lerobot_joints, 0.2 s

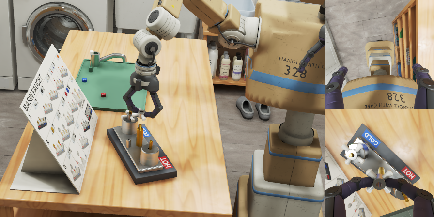R joints -22 137 -1 97 -53 38 51, 345 -526 994, -1 0 -100, 36 93 -1, 18, tips 0 -19 129, 0 16 130. L joints 165 -12 -120 81 -41 77 -70, 284 -8 1186, 0 0 -100, 0 -100 0, 126, tips 0 75 146, 0 -74 147. Torso joints 467. Base. Camera 1752 -336 1810, -87 -8 -48, -13 99 8
{"right_j1.pos": -21.8, "right_j2.pos": 137.2, "right_j3.pos": -0.7, "right_j4.pos": 96.6, "right_j5.pos": -52.7, "right_j6.pos": 38.3, "right_j7.pos": 50.8, "right_grip.pos": 14, "right_thumb_x.pos": 0.0, "right_thumb_y.pos": -18.6, "right_thumb_z.pos": 129.4, "right_index_x.pos": 0.0, "right_index_y.pos": 16.3, "right_index_z.pos": 130.2, "left_j1.pos": 165.2, "left_j2.pos": -12.4, "left_j3.pos": -119.5, "left_j4.pos": 81.0, "left_j5.pos": -41.3, "left_j6.pos": 77.0, "left_j7.pos": -69.6, "left_grip.pos": 100, "left_thumb_x.pos": 0.0, "left_thumb_y.pos": 74.6, "left_thumb_z.pos": 146.0, "left_index_x.pos": 0.0, "left_index_y.pos": -74.0, "left_index_z.pos": 146.5, "t1.pos": 467.2, "forward.pos": 0.0, "left.pos": 0.0, "turn_left.pos": 0.0}

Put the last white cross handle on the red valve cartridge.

{"right_j1.pos": -32.9, "right_j2.pos": 139.1, "right_j3.pos": 11.7, "right_j4.pos": 87.0, "right_j5.pos": -57.3, "right_j6.pos": 39.7, "right_j7.pos": 47.9, "right_grip.pos": 3, "right_thumb_x.pos": 0.0, "right_thumb_y.pos": -10.9, "right_thumb_z.pos": 124.9, "right_index_x.pos": 0.0, "right_index_y.pos": 2.9, "right_index_z.pos": 123.5, "left_j1.pos": 165.2, "left_j2.pos": -12.4, "left_j3.pos": -119.5, "left_j4.pos": 80.9, "left_j5.pos": -41.3, "left_j6.pos": 77.2, "left_j7.pos": -69.6, "left_grip.pos": 100, "left_thumb_x.pos": 0.0, "left_thumb_y.pos": 74.6, "left_thumb_z.pos": 146.0, "left_index_x.pos": 0.0, "left_index_y.pos": -74.0, "left_index_z.pos": 146.5, "t1.pos": 466.8, "forward.pos": 0.1, "left.pos": 0.1, "turn_left.pos": 0.0}
